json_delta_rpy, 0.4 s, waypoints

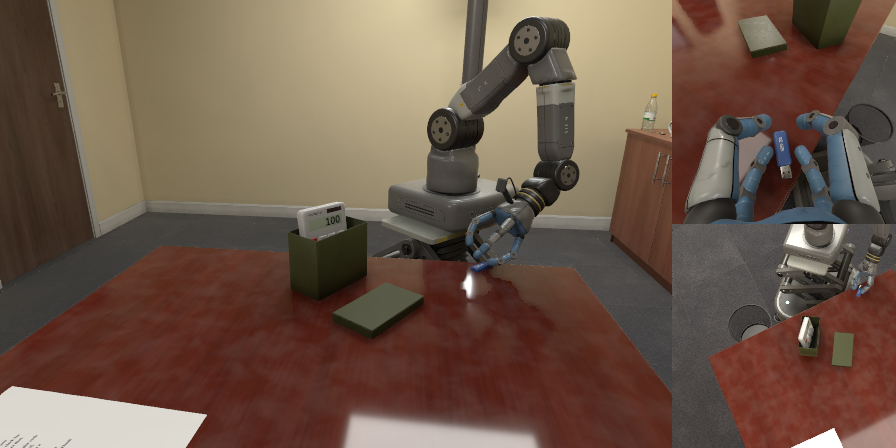R 264 -180 40, -14 -79 -60, -63 54 -56, 41, tips 0 -27 123, 27 0 123, 0 27 123, -27 0 123. Camera 789 -906 390, -78 54 -32, 58 82 -1

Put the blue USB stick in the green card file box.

{"arm": {"position": {"x": -0.5, "y": -0.1, "z": -4.2}, "grip": 0.34, "thumb": {"thumb_x": 0.0, "thumb_y": -0.4, "thumb_z": 0.1}, "index": {"index_x": 1.0, "index_y": 0.0, "index_z": 0.8}, "middle": {"middle_x": 0.0, "middle_y": 0.9, "middle_z": 0.2}, "ring": {"ring_x": -0.9, "ring_y": 0.0, "ring_z": 0.2}}}
